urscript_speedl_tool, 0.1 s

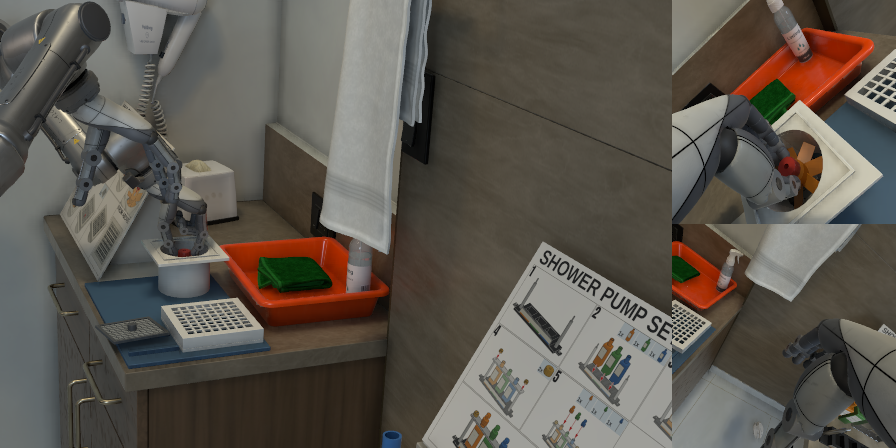R -266 456 1432, 0 100 0, 93 0 36, 104, tips 9 -10 133, 25 112 135, 7 113 135, -11 113 131. L -250 731 1958, 0 100 0, -97 0 -24, 11, tips 16 -32 134, 16 -70 135, 7 -47 74, -11 -44 65. Base. Camera 818, 2 32 95, 100 -6 0

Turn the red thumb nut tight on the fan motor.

speedl(in_tool([0.000, 0.000, 0.000, 0.00, 0.00, 0.00]), a=5) # right
rq_move(0) # right
set_thumb([0.000, 0.000, 0.000]) # right
set_index([0.000, 0.000, 0.000]) # right
set_middle([0.000, 0.000, 0.000]) # right
set_ring([0.000, 0.000, 0.000]) # right
speedl(in_tool([-0.001, -0.004, 0.008, 0.02, 0.05, -1.85]), a=5) # left
rq_move(228) # left
set_thumb([0.000, 0.000, 0.000]) # left
set_index([0.000, 0.000, 0.000]) # left
set_middle([0.000, 0.000, 0.000]) # left
set_ring([0.000, 0.000, 0.000]) # left
set_base([0.000, 0.000, 0.00])
